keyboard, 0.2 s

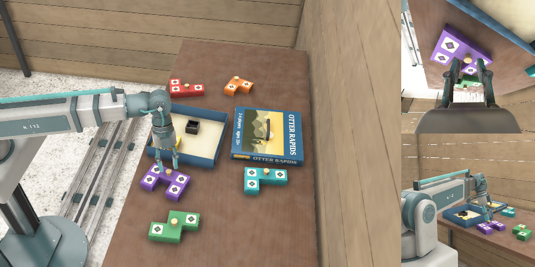R -103 1001 837, 8 96 -28, 97 0 25, 36. Camera 1072, 0 71 70, 100 -1 0

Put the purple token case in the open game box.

> d1 f10 s3
